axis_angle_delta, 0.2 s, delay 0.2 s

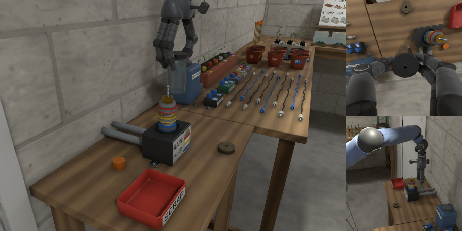R 764 -55 230, 1 0 -100, -7 100 0, 50, tips 0 -36 176, 15 36 178, -15 36 178. Camera 272 492 398, 61 -67 -42, -73 -68 2

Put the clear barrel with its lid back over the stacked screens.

position: -4.0 6.2 6.4; rotation: -0.59 0.80 0.00 0.3; gripper: 3.5; thumb: 0.0 1.1 -0.2; index: 0.0 -0.8 -0.2; middle: 0.0 -1.0 -0.2
